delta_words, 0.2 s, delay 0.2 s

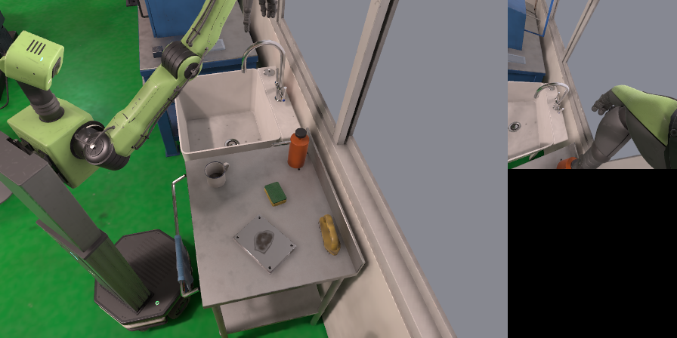R 12 596 1028, 2 100 -3, 55 2 83, 92, tips 15 -7 124, 21 99 125, 4 101 125, -12 101 122. Camera 2120, 0 80 60, 100 -1 0

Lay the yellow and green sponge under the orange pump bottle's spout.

R right 29 down 63 near 7 tipnear 3 cw 2 tipright 6 close 13t500514502i500493501m500496500r500497500
